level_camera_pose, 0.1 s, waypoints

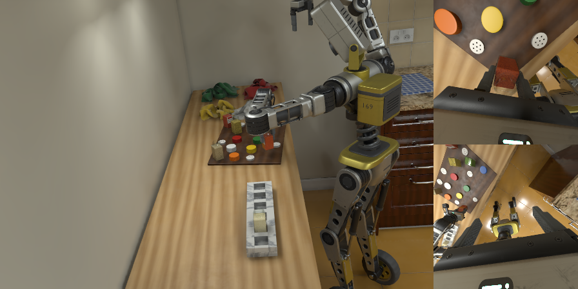R 351 456 2048, 0 100 0, 74 0 67, 110. L 121 871 1736, 0 100 0, 95 0 32, 43. Base. Camera 974, -6 45 89, 99 13 0
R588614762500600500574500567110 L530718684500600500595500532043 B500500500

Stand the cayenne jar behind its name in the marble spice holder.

L519715656500600500540500592033
